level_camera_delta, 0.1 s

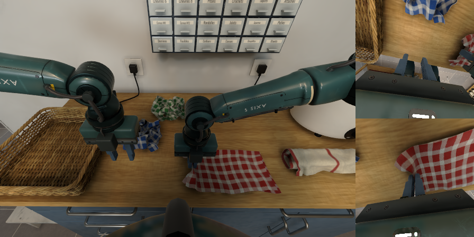R 46 424 258, 0 100 1, 100 0 0, 5. L -144 337 230, 0 100 0, 100 0 0, 35. Base. Head 0 42. Camera 1359, 0 67 74, 100 0 0

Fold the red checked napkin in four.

R502487500500500500502 L500500500 B500500500
